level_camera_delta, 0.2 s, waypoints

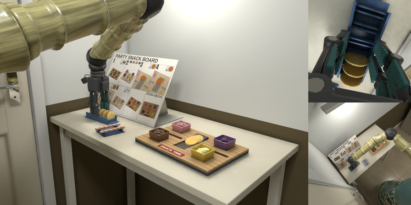R -240 369 1195, 0 100 0, 66 0 75, 45. Base. Camera 417, 0 27 96, 100 0 0

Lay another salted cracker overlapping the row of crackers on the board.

R507470494500500500496 B500500500
